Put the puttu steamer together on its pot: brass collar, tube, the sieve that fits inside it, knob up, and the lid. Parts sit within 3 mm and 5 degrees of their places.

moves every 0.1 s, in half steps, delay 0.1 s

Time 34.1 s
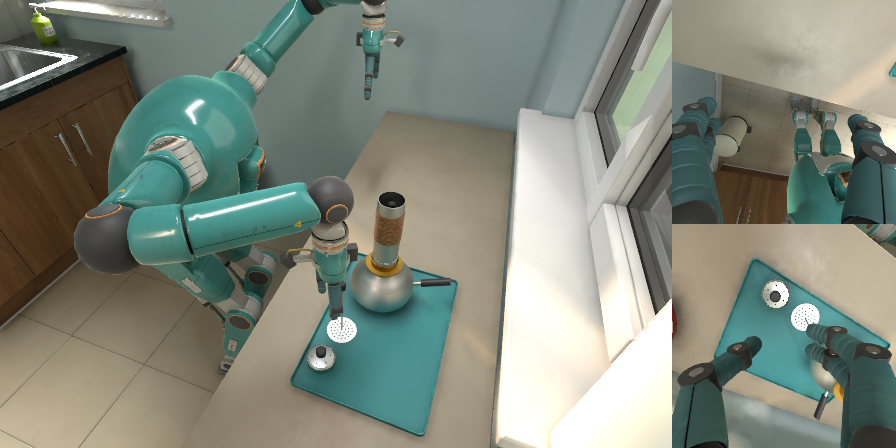C542 R497652363500600499482501598044t500469646i512530646m488530647e425593347 L525612527500600500485500401126t500575645i512426647m488426647e484572586

R484600481
R489598486
R494580491
R497558496
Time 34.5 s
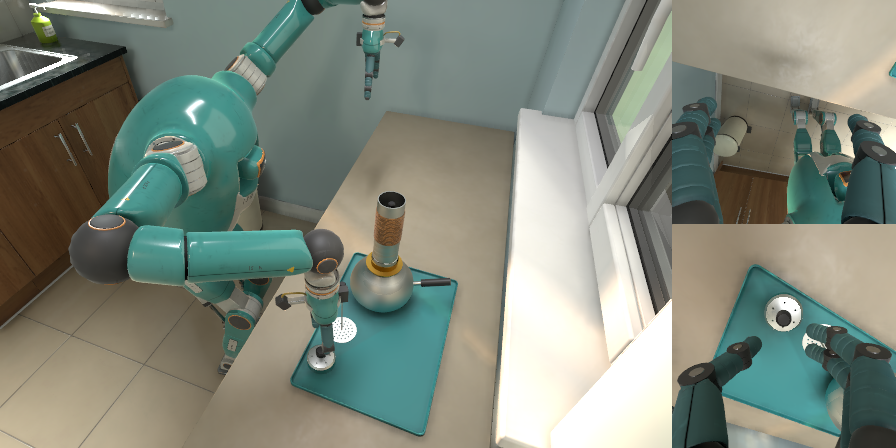C542 R494674359500600499482501598044t500469646i512530646m488530647e422596346 L525612527500600500485500401126t500575645i512426647m488426647e484572586

R500528500
R500508500
hold
hold
R498508498t500506500i500495500m500494500
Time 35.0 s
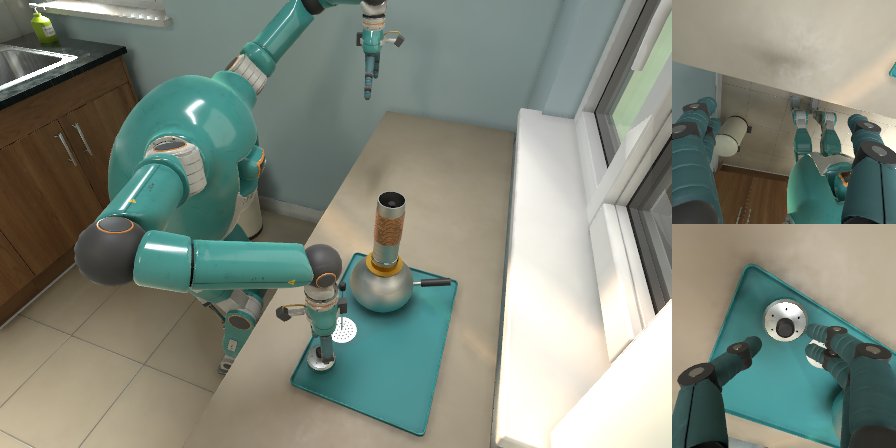C542 R493679359500600499482501598044t500469646i512530646m488530647e424597346 L525612527500600500485500401126t500575645i512426647m488426647e484572586

R496516499
R496520499i500495500
R496522499500502498500t500505500i500495500m500496500
R498522498t500502500i500499500m500498500
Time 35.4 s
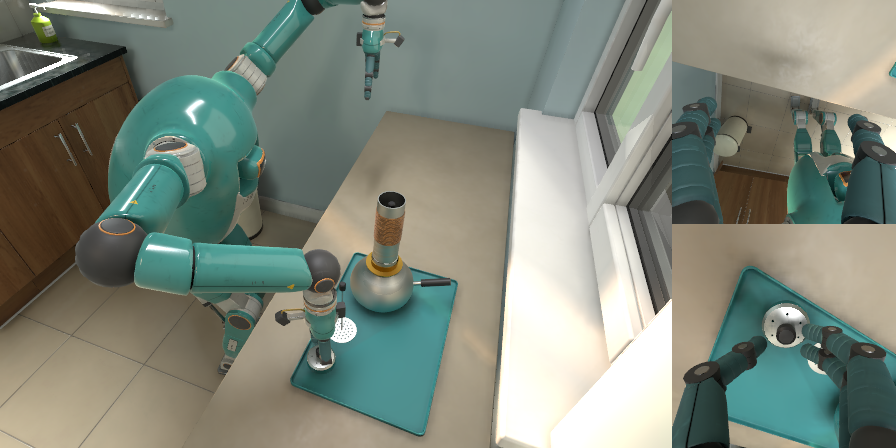C542 R493683359500600499482501598033t500474646i512525646m488524647e424598346 L525612527500600500485500401126t500575645i512426647m488426647e484572586

R500518498t500506498i500497499m500495499
R500510500t500502500i500499500m500498500
Rt500505499i500497500m500497499
R500500500t500499501i500499501m500501500
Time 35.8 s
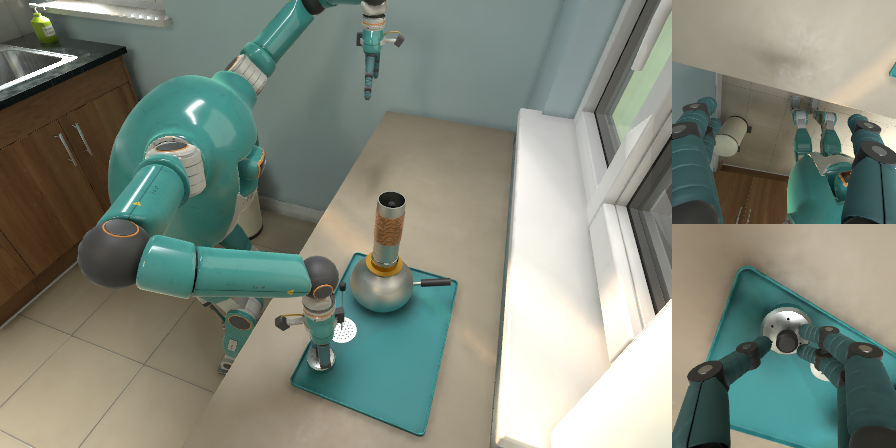C542 R492686359501600499482501598026t500479645i512523646m488521646e424598346 L525612527500600500485500401126t500575645i512426647m488426647e484572586

hold
Rt500503500i500497500m500497500
Rt500505500i500495500
Rt500505500i500495500m500496500
Rt500504500i500495500m500496500
Rt500505500i500494500m500496500
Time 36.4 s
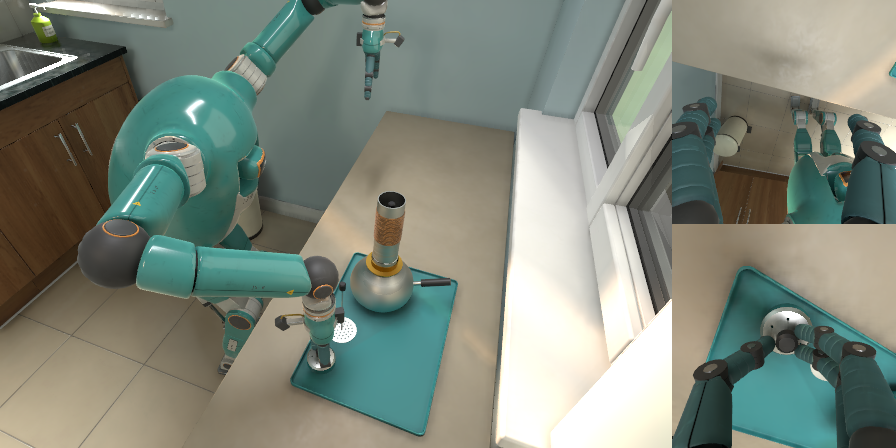C542 R492686359501600499482501598018t500483645i512518647m488518646e424598346 L525612527500600500485500401126t500575645i512426647m488426647e484572586

Rt500499500i500499500m500496501
Rm500496500
Rt500504498i500495498m500499499
Rt500510497i500493498m500498498
Rt500511496m500497498
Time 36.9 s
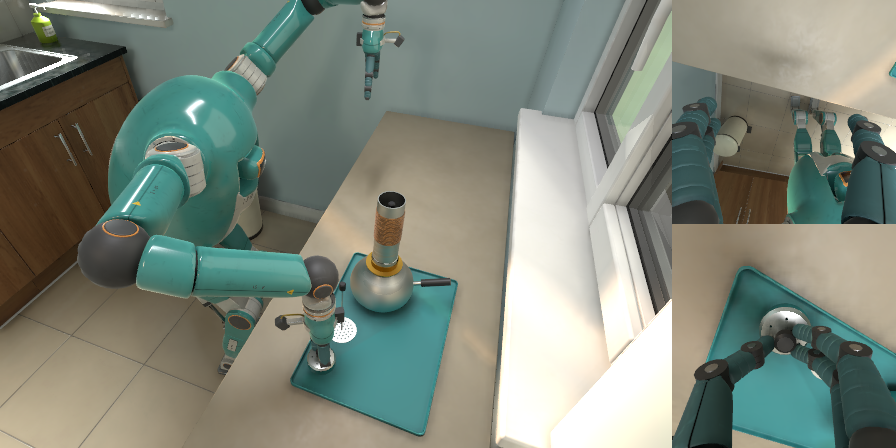C542 R492686359501600499482501598015t500483646i512516647m488514647e424598346 L525612527500600500485500401126t500575645i512426647m488426647e484572586

R500496500t500509497i500493498m500496498
R500480500i500492497m500495498
R500458502
R503428504
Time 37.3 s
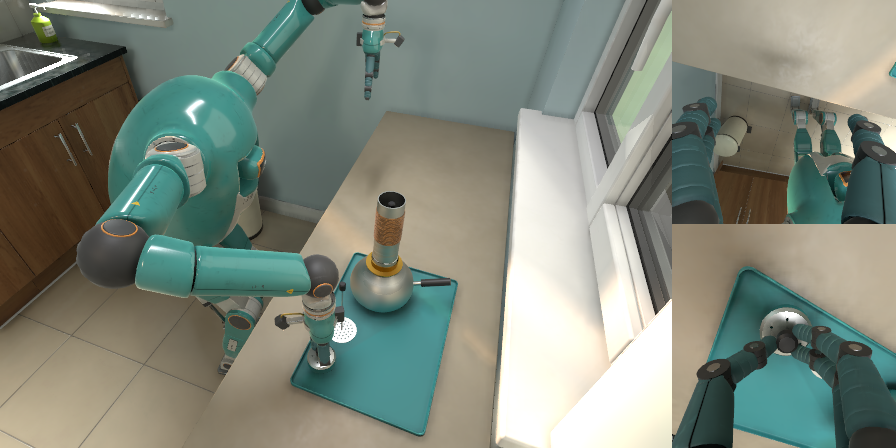C542 R492684359501600499483501598013t500485645i512516647m488515646e424598346 L525612527500600500485500401126t500575645i512426647m488426647e484572586

R505404505
R508394511
R513394516502500502500t500509497i500491497m500494498
R518394519t500510496i500490497
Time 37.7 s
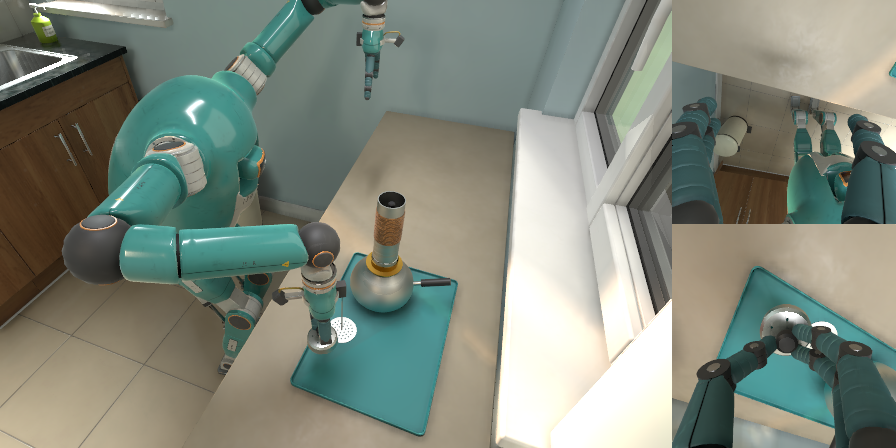C542 R494665360501600499483501598013t500485645i512516647m488514646e420596346 L525612527500600500485500401126t500575645i512426647m488426647e484572586

R523396524t500511496m500493498
R528400531
R531404535i500489496e546468516
R536406540e553464521
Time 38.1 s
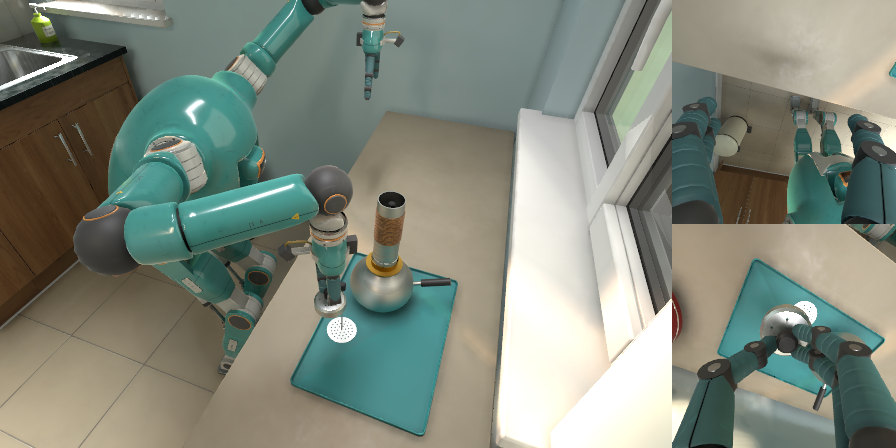C542 R498642365501600500483500599012t500486645i512516647m488514646e426593347 L525612527500600500485500401126t500575645i512426647m488426647e484572586

R539406544
R543414547
R546416551500498500500
R549420556
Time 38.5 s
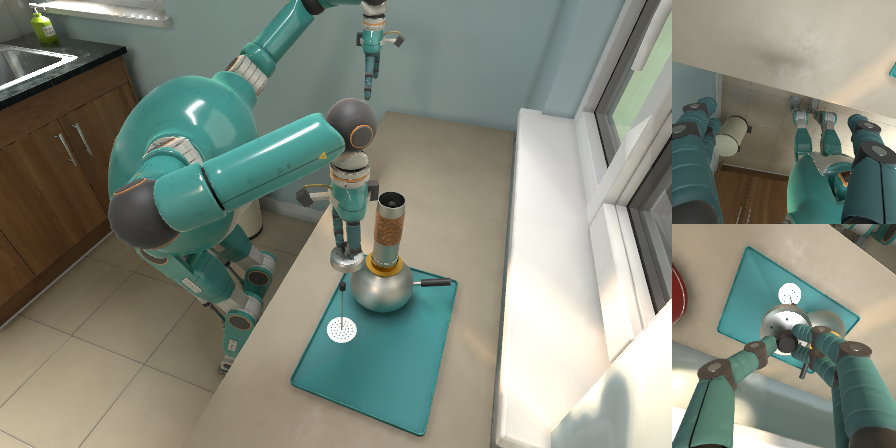C542 R507621375501600500483500599012t500486645i512516647m488514646e439585353 L525612527500600500485500401126t500575645i512426647m488426647e484572586

R554426559
R559436565e570458560
R564448570e569460569
R569466575e571470575
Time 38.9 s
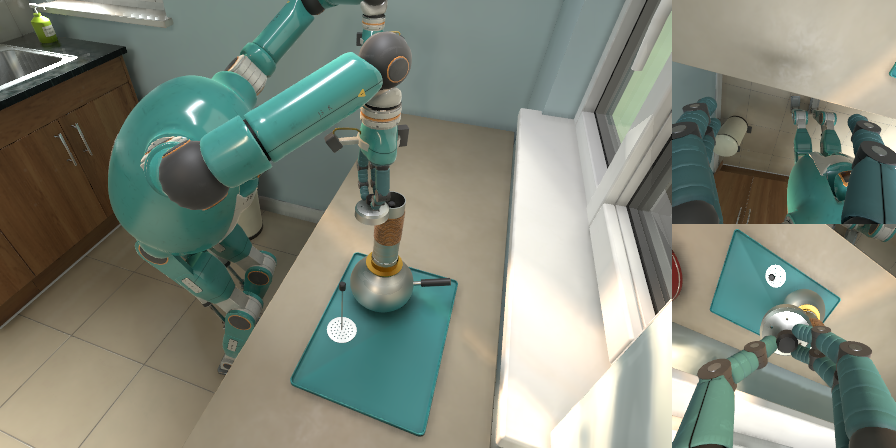C542 R519605388500600500482500598012t500486645i512516647m488514646e454576364 L525612526500600500485500401126t500575645i512426647m488426647e484572586

R568490573e568484571
R551512554500500500500
R528530529
R510524510
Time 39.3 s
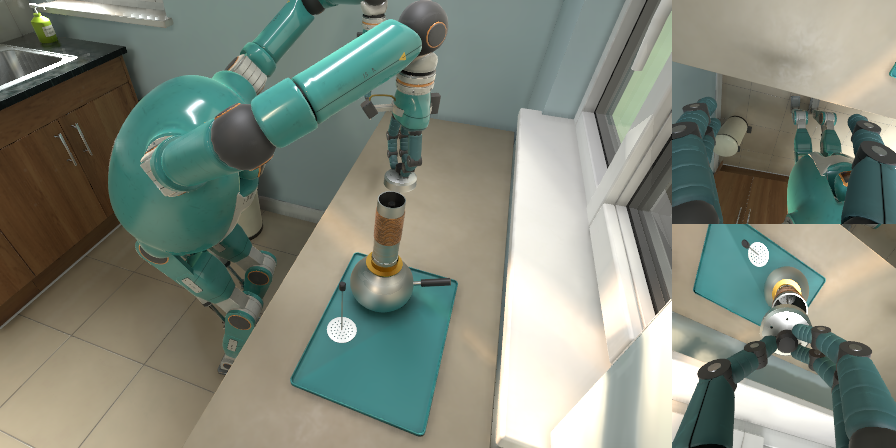C542 R532602403500600500482500598012t500486645i512516647m488514646e468572379 L525612527500600500485500401126t500575645i512426647m488426647e484572586

R503508504
hold
hold
R485512495500500502500
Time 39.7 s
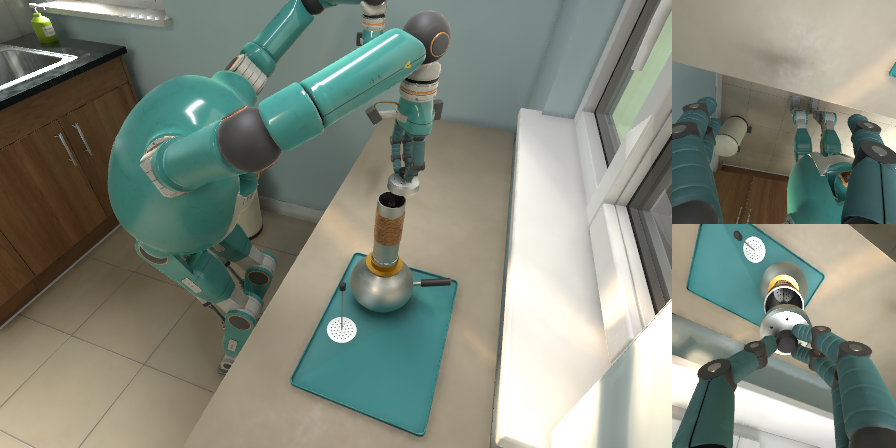C542 R534605405500600500482500598012t500486645i512516647m488514646e469573379 L525612526500600500485500401126t500575645i512426647m488426647e484572586

R472524491
R478530492503500504500
R489532496
R496528499
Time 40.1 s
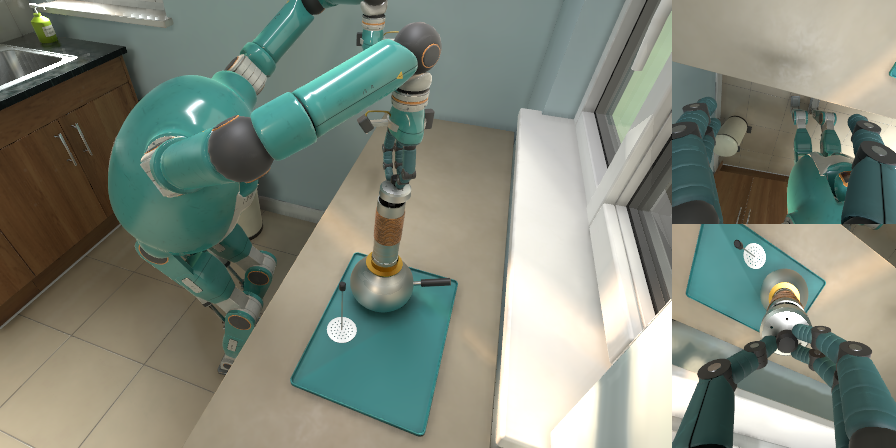C542 R530609403499600500482499598012t500486645i512516647m488514646e466575374 L525612526500600500485500401126t500575645i512426647m488426647e484572586

R498522500
R498518502
R498516500
R500510500
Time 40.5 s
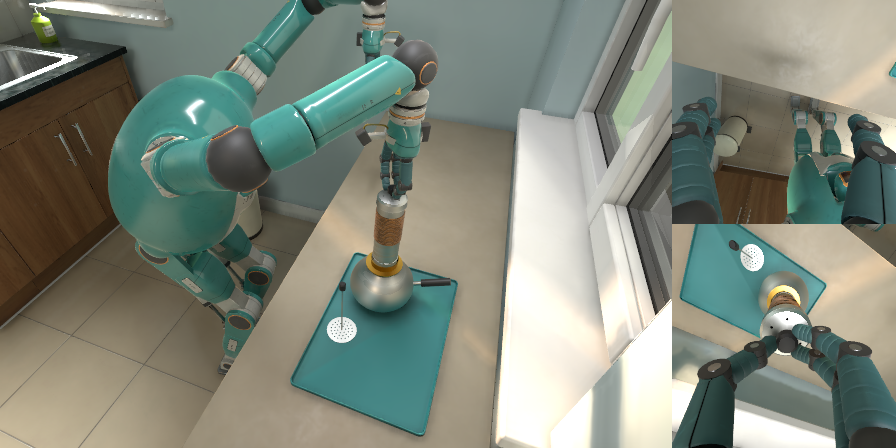C542 R529615403498600501482499598012t500486645i512516647m488514646e465578372 L525612527500600500485500401126t500575645i512426647m488426647e484572586

R500504500
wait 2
R500502500t500508497i500492497m500495498
R500500500t500503499i500497499m500498499
Rt500499500i500501500m500501500
R502498500t500498500i500502500m500502500e499492504
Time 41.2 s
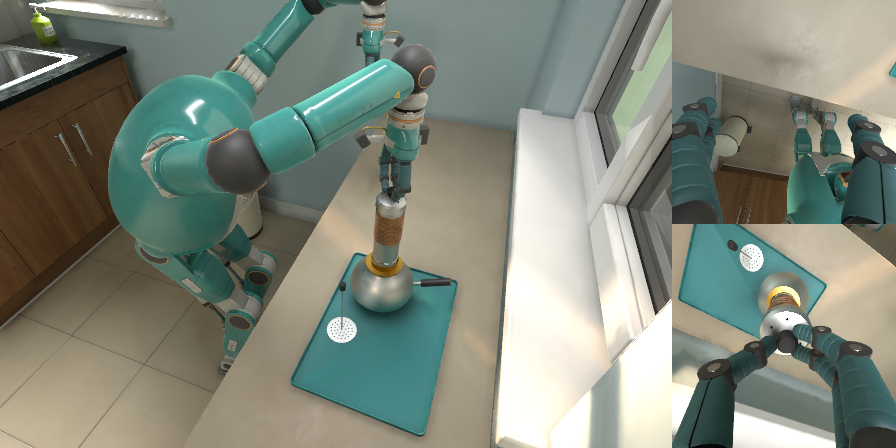C542 R529616403498600501482499598014t500485645i512517647m488515646e465578372 L525612527500600500485500401126t500575645i512426647m488426647e484572586

Rt500497500i500503500m500503500
R500494500t500496500i500504500m500504500
R498480500t500493500i500505499m500506500
R497464496i500503499
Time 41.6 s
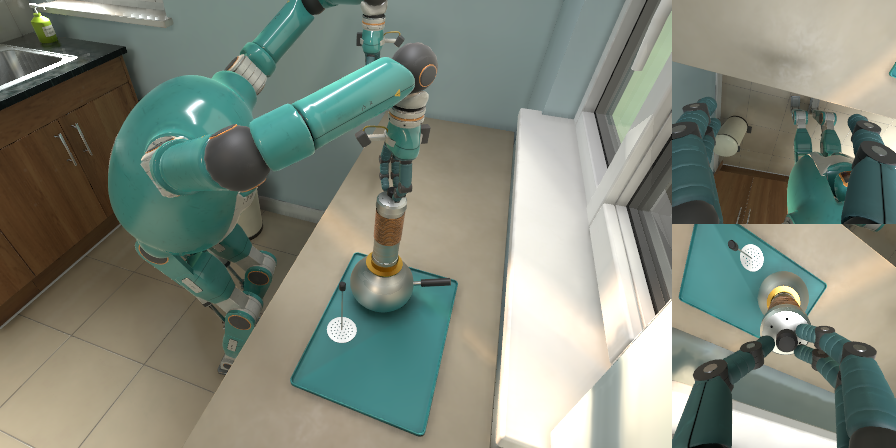C542 R529615403498600501482499598021t500481646i512521647m488518646e465577372 L525612527500600500485500401126t500575645i512426647m488426647e484572586

R489448482
R479442463
R469452443
R461468430e460494473
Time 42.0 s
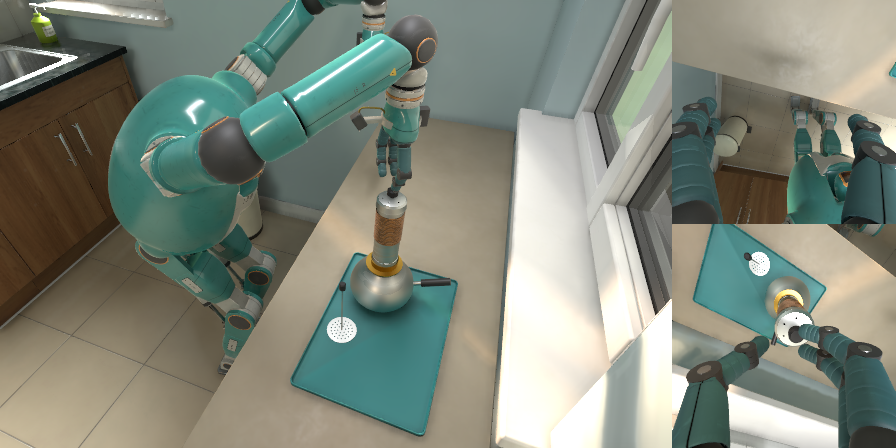C542 R526604398498600501482499598029t500476646i512523646m488522646e463574373 L525612527500600500485500401126t500575645i512426647m488426647e484572586

R458482424e455500466
R458490428e457504467
R467494441e461502475
R476500460e475500484
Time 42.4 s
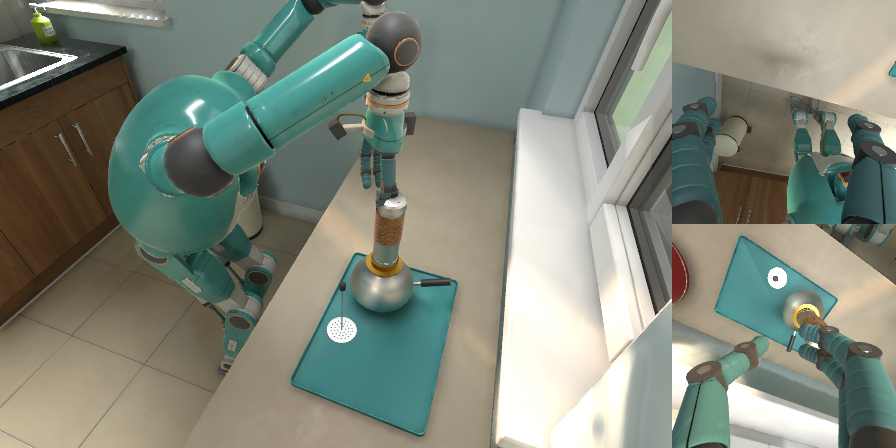C542 R517600382498600501482498598029t500476646i512523646m488522646e454574366 L525612526500600500485500401126t500575645i512426647m488426647e484572586

R490500479
hold
hold
R500500502
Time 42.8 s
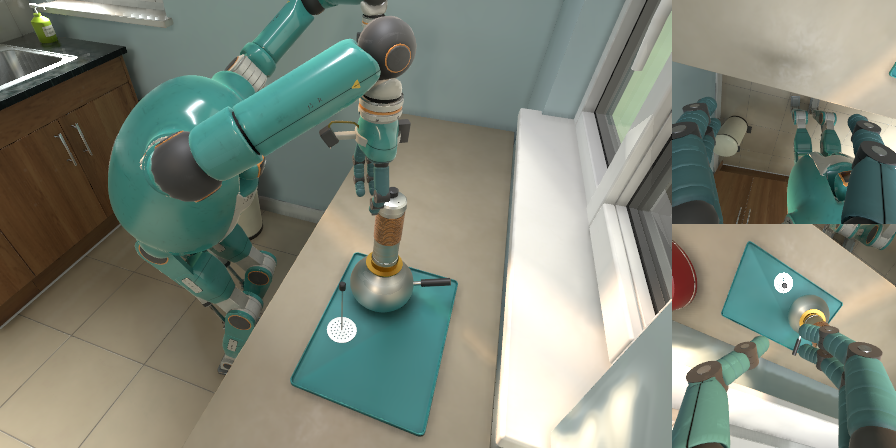C542 R515600378498600501482499598029t500476646i512523646m488522646e450574363 L525612527500600500485500401126t500575645i512426647m488426647e484572586

hold
hold
hold
hold
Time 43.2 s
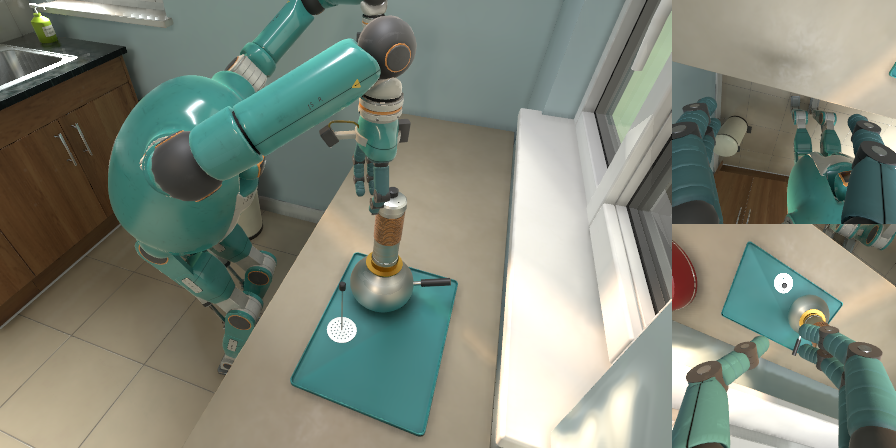C542 R515600378498600501482499598029t500476646i512523646m488522646e450574363 L525612527500600500485500401126t500575645i512426647m488426647e484572586

hold
hold
hold
hold
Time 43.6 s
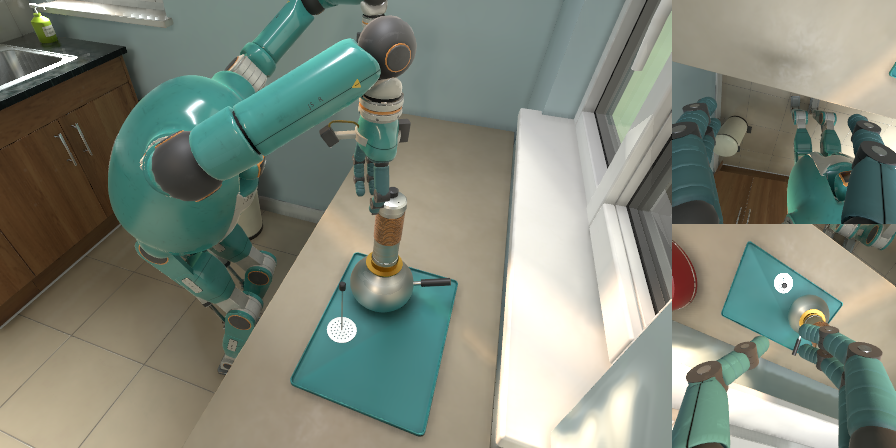C542 R515600378498600501482499598029t500476646i512523646m488522646e450574363 L525612527500600500485500401126t500575645i512426647m488426647e484572586

done
